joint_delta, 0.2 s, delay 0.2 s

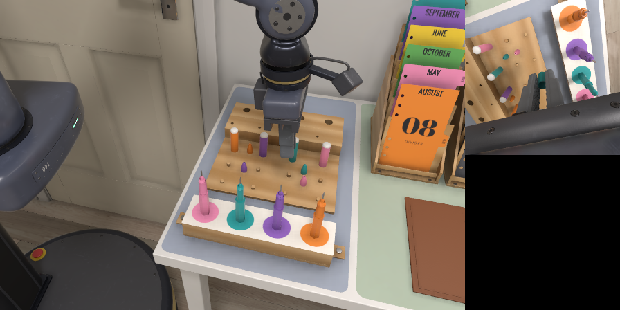R joints -1 46 81 -1 48 11, 574 6 144, 10 -1 -100, -17 -99 0, 12. Torso joints 545. Base. Camera 535 -436 537, -8 72 -69, 100 10 -2

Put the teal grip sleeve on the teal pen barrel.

R558381640495446445498 B500500500
